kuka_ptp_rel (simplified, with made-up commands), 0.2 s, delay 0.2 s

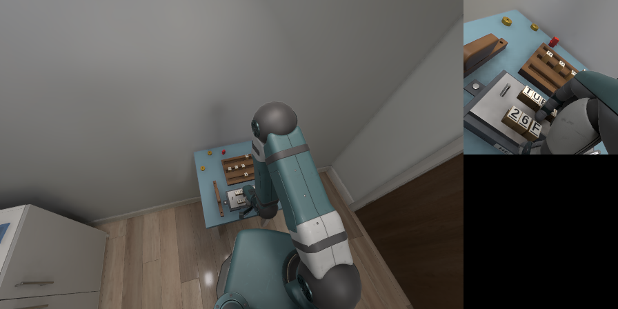R joints -33 59 142 -59 9, 333 204 39, -3 9 -100, 90 44 2, 20, tips 15 22 124, 16 71 126, 6 43 74. Torso joints 760. Base. Head 14 56. Camera 9 191 899, 54 14 -83, 25 -97 0

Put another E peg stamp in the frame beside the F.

PTP_REL {A1 0.17, A2 -2.82, A3 1.39, A4 1.58, A5 0.46}
GRIP(19.7)
